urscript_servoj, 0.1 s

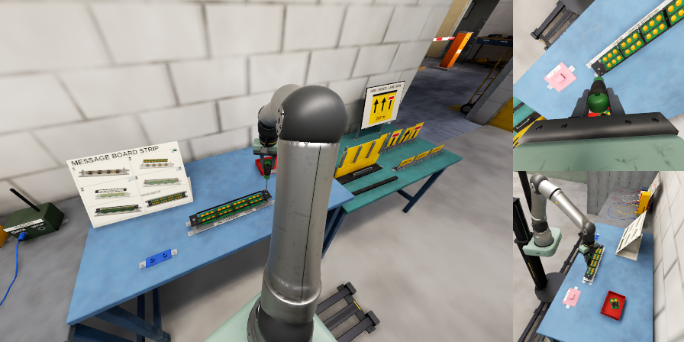R joints 47 20 16 100 -8 58 15, 454 -288 224, 3 -5 -100, 68 73 -1, 31. Torso joints 554. Base. Camera 0 101 713, 61 -44 -66, -59 -81 0
servoj([0.8250, 0.3443, 0.2811, 1.7494, -0.1408, 1.0110, 0.2640])
rq_move(183)
set_torso([0.554])
set_base([0.000, 0.000, 0.0000])

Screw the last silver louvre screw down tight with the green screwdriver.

servoj([0.7571, 0.3585, 0.2110, 1.7326, -0.1387, 1.0358, 0.7695])
rq_move(205)
set_base([0.000, 0.000, -0.0002])
